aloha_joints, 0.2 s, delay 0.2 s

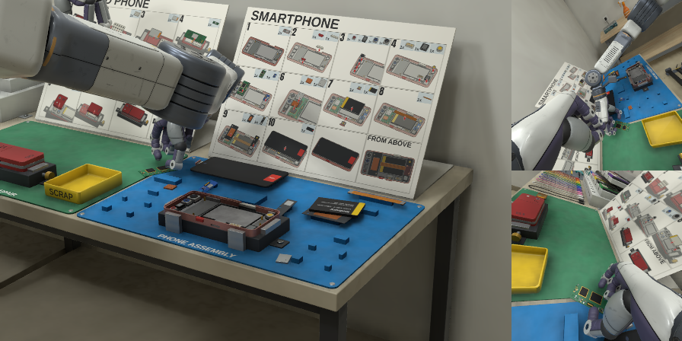R joints 62 26 -67 44 102 -57 -41, 679 -164 7, -19 18 -97, 67 74 1, 22, tips 16 21 106, 17 73 108, 7 44 74, -10 41 66, -22 39 59. L joints 75 5 -48 44 -88 81 123, 664 -38 227, -5 -20 -98, -3 98 -20, 0, tips 14 -39 123, 22 -48 125, 4 -49 124, -12 -51 122, -28 -53 110. Torso joints 725. Base. Camera -652 -806 561, 88 31 -36, 32 -95 -1
[1.313, 0.079, -0.840, 0.760, -1.533, 1.415, 2.139, 0.00, 0.014, -0.039, 0.123, 0.022, -0.048, 0.125, 0.004, -0.049, 0.124, -0.012, -0.051, 0.122, -0.028, -0.053, 0.110, 1.082, 0.447, -1.174, 0.775, 1.776, -0.990, -0.720, 0.23, 0.016, 0.021, 0.106, 0.017, 0.073, 0.108, 0.007, 0.044, 0.074, -0.010, 0.041, 0.066, -0.022, 0.039, 0.059, 0.725, 0.000, 0.000, 0.000]

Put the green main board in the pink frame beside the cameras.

[1.313, 0.080, -0.840, 0.760, -1.533, 1.415, 2.139, 0.00, 0.014, -0.042, 0.122, 0.022, -0.050, 0.125, 0.004, -0.049, 0.124, -0.012, -0.051, 0.122, -0.028, -0.052, 0.110, 1.068, 0.432, -1.167, 0.747, 1.777, -0.983, -0.745, 0.23, 0.016, 0.022, 0.106, 0.016, 0.072, 0.108, 0.007, 0.044, 0.074, -0.010, 0.041, 0.065, -0.021, 0.039, 0.060, 0.725, 0.000, 0.000, 0.000]
